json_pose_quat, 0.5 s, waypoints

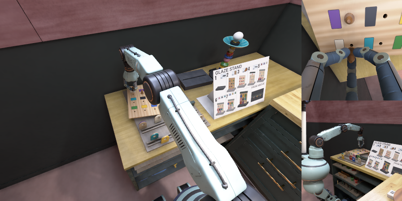R 678 45 96, 0 -1 -100, -68 73 0, 7, tips 0 -12 146, 10 6 146, -10 6 146. Base. Camera 45 180 697, 61 -25 -75, -38 -92 0
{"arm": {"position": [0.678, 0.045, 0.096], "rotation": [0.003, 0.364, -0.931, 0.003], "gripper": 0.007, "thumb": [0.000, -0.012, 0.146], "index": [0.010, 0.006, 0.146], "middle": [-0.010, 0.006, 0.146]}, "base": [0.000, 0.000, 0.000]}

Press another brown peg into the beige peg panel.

{"arm": {"position": [0.678, 0.045, 0.086], "rotation": [0.001, 0.364, -0.932, 0.003], "gripper": 0.000, "thumb": [0.000, -0.008, 0.144], "index": [0.005, 0.003, 0.144], "middle": [-0.005, 0.002, 0.144]}}
